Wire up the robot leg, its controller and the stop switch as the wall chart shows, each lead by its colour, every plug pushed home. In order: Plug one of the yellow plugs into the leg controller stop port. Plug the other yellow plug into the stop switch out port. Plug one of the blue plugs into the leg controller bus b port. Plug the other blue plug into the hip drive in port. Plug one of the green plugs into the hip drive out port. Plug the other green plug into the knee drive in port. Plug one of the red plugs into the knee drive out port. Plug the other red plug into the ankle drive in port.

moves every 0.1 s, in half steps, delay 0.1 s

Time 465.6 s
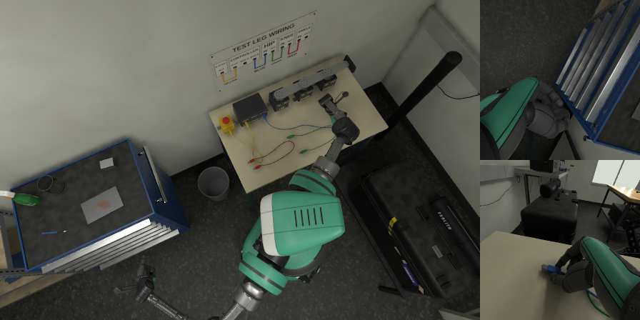C571 R633900434551586503529486405002t517534625i516558626m506543574r490540566l478539560e604814390 L370854255483545588526416548013t515473624i515433625m506457574r490460566l478461560e455836184

Rt501525490i505477489m500500497l501500497
Ri505477489m500500497r500500497l500500497
Rm500500497r500500497
Rm500500497r500500497l500500498
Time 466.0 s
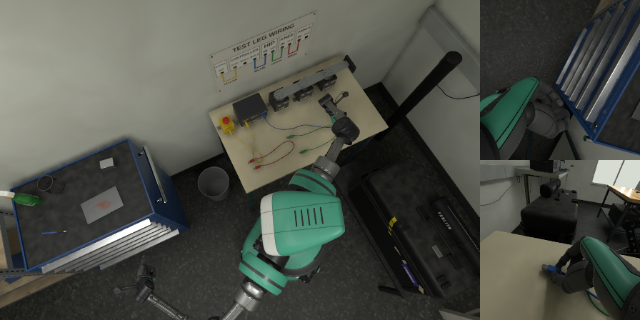C571 R633900434551586503529486405000t517535624i516557625m507544570r490540562l479540556e604814390 L370854255483545588526416548013t515473624i515433625m506457574r490460566l478461560e455836184

Rm500500497r500500497l501501498
hold
Rm500500497r500501497l500501498
hold
R500498498m500500497l500500498
R498480499500498502500r499501499l500501499
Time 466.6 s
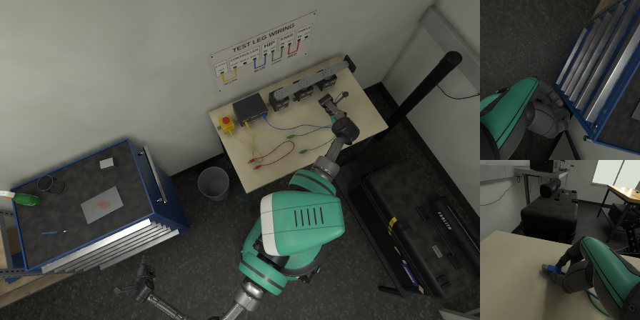C571 R633900434551586503529486405000t517535624i516557625m507544566r491541558l479541552e604814390 L370854255483545588526416548013t515473624i515433625m506457574r490460566l478461560e455836184

R496458499503496505500t500521492i504480492m500501498r499501499l500501499
R490442500508490515500t500518493i503483493
R481442498510482524500t500520492i502480491r500501499
R473458500513478530500t503522491i500477489e531430457
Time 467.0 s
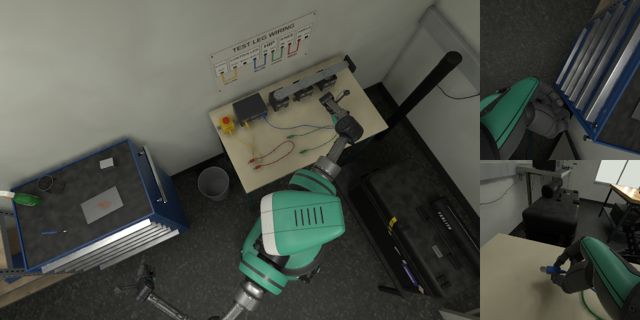C571 R632893434547588507533490406000t515536624i520558626m507545563r490542557l478542551e607806387 L370854255483545588526416548013t515473624i515433625m506457574r490460566l478461560e455836184

R467478502513480530500t505524490i505476489r500501499e527450460
R464492503512480530500e522464466
R460498504512478530500e521468466
R456500505513478530500
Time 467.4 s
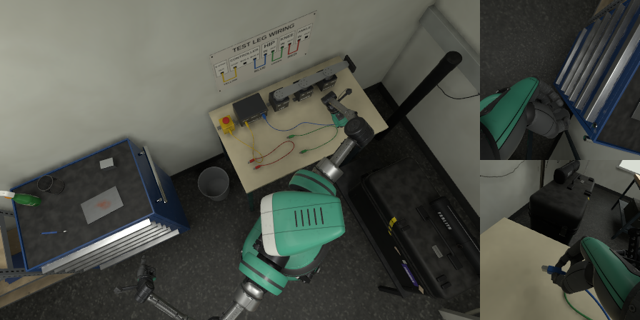C571 R624887435526594521547507412000t516536624i516558625m507545563r490543556l478542551e612794379 L370854255483545588526416548013t515473624i515433625m506457574r490460566l478461560e455836184

R452498506513478530500t502521492i504479491
R448498507513478530500t502523490i504476489
R446500507513478530500t502521492i504479491
R444500508512480532500t501514495i502485494m500500499r500501500
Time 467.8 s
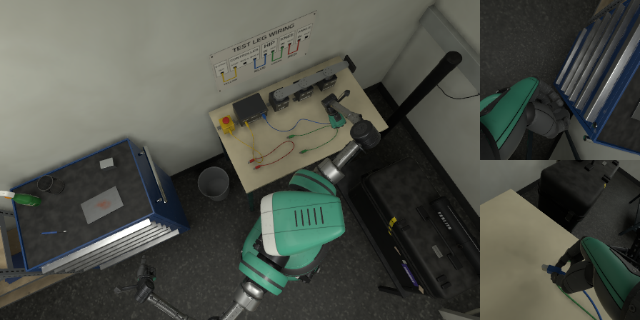C571 R613887436502594533557526422000t517536624i517558625m507545563r490543556l478542551e616790373 L370854255483545588526416548013t515473624i515433625m506457574r490460566l478461560e455836184

R442500508512480532500t501510497i500489496
R440500508513478530500t501512496i502487495
R436502509513478530500t501510497i502489497
R436502509513478530500
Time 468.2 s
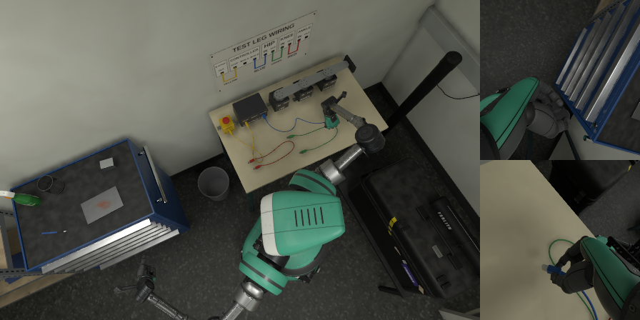C571 R600887438477589540561545435001t517535624i516558625m507545562r490543556l478542551e619789368 L370854255483545588526416548013t515473624i515433625m506457574r490460566l478461560e455836184

R436502509513478530500i502489496e519518483
R437502511513478530500t501513496i502486495m500500501
R437502511514478532500t501511497i501489496
R437502511514478532500t501512496i501488496
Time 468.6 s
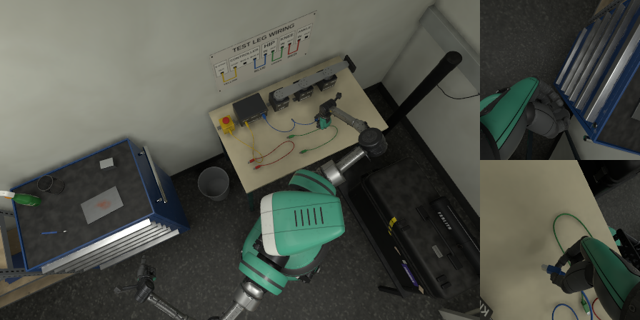C571 R586886441453577543558563449001t517535624i516558626m507545562r490543556l478542551e622792365 L370854255483545588526416548013t515473624i515433625m506457574r490460566l478461560e455836184

R437502511513478530500
R439502511513478530500t501511496i502489496
R441502510513478530500t501512496i502488495
R443502510513478530500
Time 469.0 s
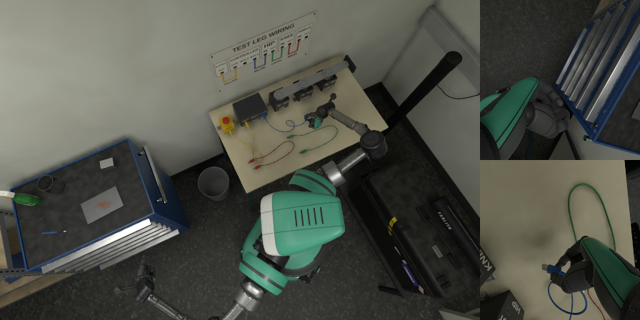C571 R572886443432561540550579465001t518535624i516558626m507545563r490543556l478542551e625797364 L370854255483545588526416548013t515473624i515433625m506457574r490460566l478461560e455836184

R443502510513478530500t501514495i503485494
R445504509514478532500t500511496i502488496
R449504510514478532500t500510497i501489497
R453504510513478530500t501513496i502486495
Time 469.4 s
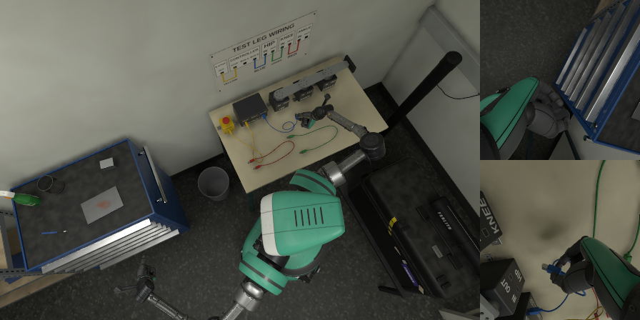C571 R560885445415541533536591480001t518536624i516558625m507545563r490543556l478542551e626804365 L370854255483545588526416548013t515473624i515433625m506457574r490460566l478461560e455836184

R455504509513478530500t501515495i503484494
R458510514512478530500t500510497i502489496
R458516521512478530500t500511496i502488495
R462524528513480528500t500514495i502485494e477560532
